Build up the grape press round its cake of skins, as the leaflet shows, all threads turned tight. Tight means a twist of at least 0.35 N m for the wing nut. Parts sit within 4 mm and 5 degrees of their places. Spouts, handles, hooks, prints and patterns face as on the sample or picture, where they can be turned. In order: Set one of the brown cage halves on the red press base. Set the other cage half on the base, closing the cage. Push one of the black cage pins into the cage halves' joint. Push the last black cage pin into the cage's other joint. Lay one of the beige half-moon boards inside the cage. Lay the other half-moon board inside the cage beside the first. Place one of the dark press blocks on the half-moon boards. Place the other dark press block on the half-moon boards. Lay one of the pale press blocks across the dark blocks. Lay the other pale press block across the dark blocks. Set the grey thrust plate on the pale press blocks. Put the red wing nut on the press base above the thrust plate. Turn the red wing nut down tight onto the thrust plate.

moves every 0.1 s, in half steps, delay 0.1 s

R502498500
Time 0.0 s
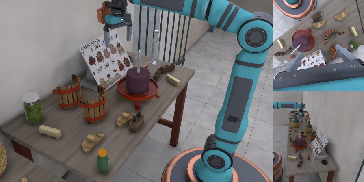C533 R480616521500600500425500434110

R494504502500504500500
R480512503500512500500
R453530507500528500500
R425548513500542500460
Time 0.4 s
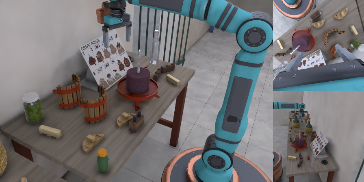C533 R478618522500600500423500436110

R401564518500554500460
R389572519500560502460
R385578518500564502460
R385582518500566502476
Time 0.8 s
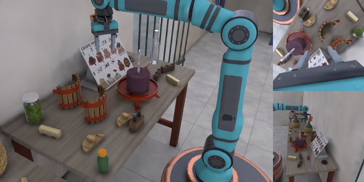C533 R463628524500600500408500461051

R386586521500568500500
R388588521500570500500
R393594519500572500500
R395596519500572502500
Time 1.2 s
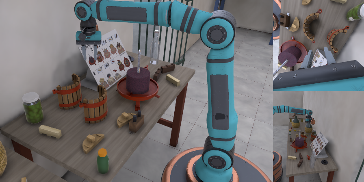C533 R444642528501600500400501498038

R407602516500564502500
R423606513500554502500
R447598509500538500500
R474580506
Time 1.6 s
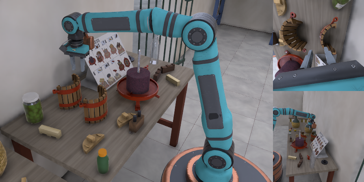C533 R429659530500600500405500532038

R490558503
R500536500
R502518500
hold
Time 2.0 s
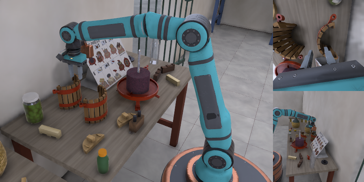C533 R427668531500600500408501538038

hold
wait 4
R504494498
hold
hold
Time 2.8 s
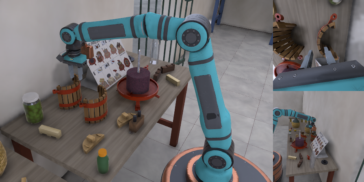C533 R427669531500600500408500538038

R504496500
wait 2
R502508500
R502522500
R500536500
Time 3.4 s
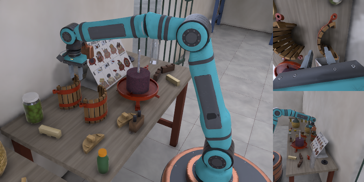C533 R427669531500600500408500538038

R500544500
R502546500
R502546500
R502538500
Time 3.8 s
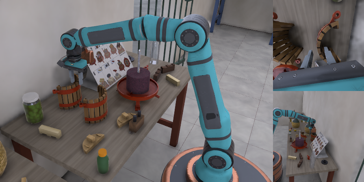C533 R427677531500600499408501538038

R502530500
R504518500
hold
hold
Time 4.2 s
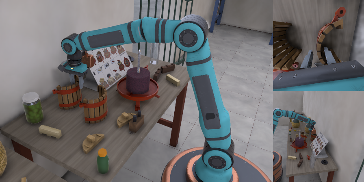C533 R427682531500600500408501538038

R502498500502500502462
hold
hold
R502498500500500500500
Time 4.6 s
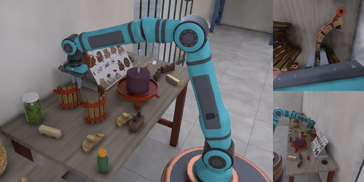C533 R427682531500600500408500538012

hold
hold
hold
R502480500
R504462500500496500500
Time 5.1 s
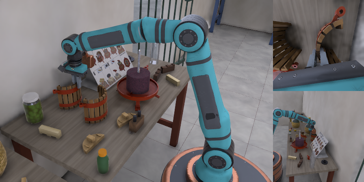C533 R427682531500600500408500538012

R508436507500476500500
R513418515500454502500
R519410521500434502500
R520410527502424502500
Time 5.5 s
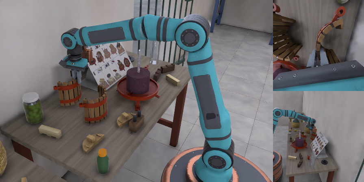C533 R428673532501600500403501524012

R524414530502418502500
R526418532502416502500
R528422532500416502500
R530424534500416502500
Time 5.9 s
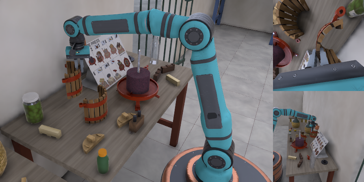C533 R431661537500600500402501479012

R532428536500414502500
R534430538500414502500
R537432541500414500500
R541434543500416500500
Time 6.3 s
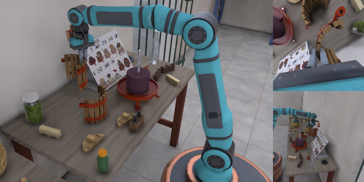C533 R436650543500600500423500436012

R547436545500416502500
R551440549500416502500
R557446552500414502500
R561452554500414500500
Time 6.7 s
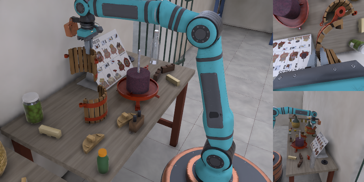C533 R443641550500600500460500408012

R565460552500414500500
R569466553500416500500
R571474549500416502500
R571482547498416500500
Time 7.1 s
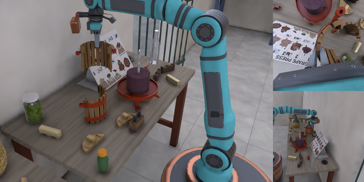C533 R453635559500600501507501400012

R571490543498414500500
R572500539498414500500
R576510533500414500500
R580522527500416500500
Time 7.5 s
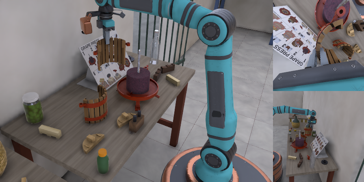C533 R464635566500600500552500415012

R583546515500422500500
R586568506500434498500
R581592489500454498500
R572600479
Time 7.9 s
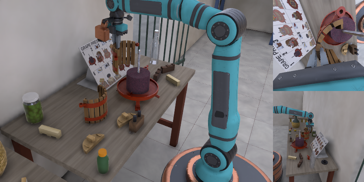C533 R477643568499600501583501444012

R554592475
R539572479
R527546486
R517524491498500500500
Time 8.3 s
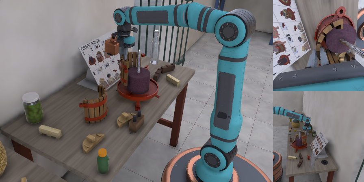C533 R485658565500600501586501450012

R510508495
hold
hold
hold
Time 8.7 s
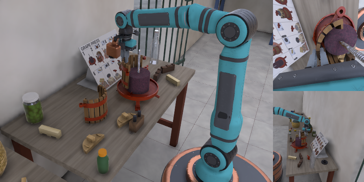C533 R487661564499600500586501450012

hold
R504504496500500498500
R506514494
R509524493
R511526491
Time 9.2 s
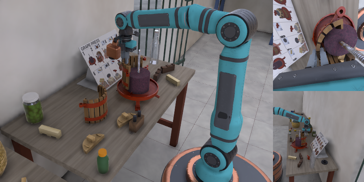C533 R487662564500600500586500450012

R513522491
R515514491498498500500
R512506493
R512502493
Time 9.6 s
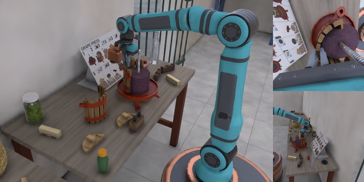C533 R489666563500600500587500450012

hold
hold
hold
hold
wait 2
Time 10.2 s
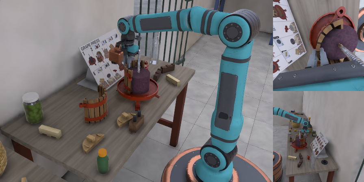C533 R490667562500600500587500450012

R502496498
hold
hold
R502500498500500500512
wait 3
